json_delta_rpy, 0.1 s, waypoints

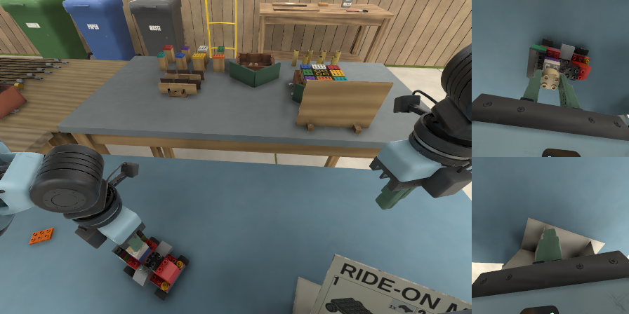R 355 -282 1002, 0 0 -100, 8 -100 0, 0. L 398 188 872, 0 0 -100, -57 -82 0, 30. Base. Head -7 46. Camera 199 -10 1298, 69 -8 -72, -12 -99 0

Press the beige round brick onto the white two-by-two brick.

{"right": {"position": {"x": 0.0, "y": 0.5, "z": -0.5}, "grip": 0.01}, "left": {"position": {"x": 0.8, "y": -0.4, "z": -10.8}, "rotation": {"roll": -0.2, "pitch": 0.2, "yaw": -0.7}, "grip": 0.00}, "base": {"forward": 0.2, "left": -0.5, "turn_left": 0.0}, "head": {"pan": 0.1, "tilt": 0.0}}
